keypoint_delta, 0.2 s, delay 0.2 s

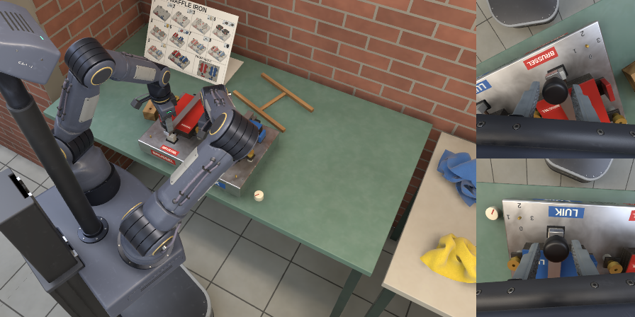R -80 1102 914, 0 100 0, -93 0 38, 45. L -264 1102 1019, 0 100 1, -50 -1 87, 45. Base. Camera 2096, -1 79 61, 100 1 0

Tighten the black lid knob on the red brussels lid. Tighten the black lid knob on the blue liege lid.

R500501499460500522540499480 L501500500518499459480499542 B500500500
